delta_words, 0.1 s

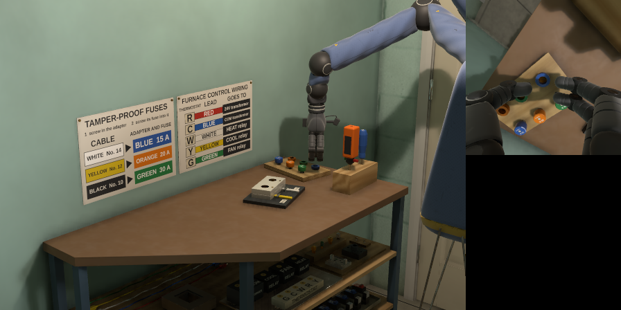R 298 747 2412, 0 100 0, -10 0 -100, 36, tips 0 -31 159, 15 28 160, -15 28 160. Camera 808, 0 29 96, 100 1 0

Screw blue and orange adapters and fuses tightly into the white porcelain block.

R right 2 down 22 away 2t500500500i500500500m500500500
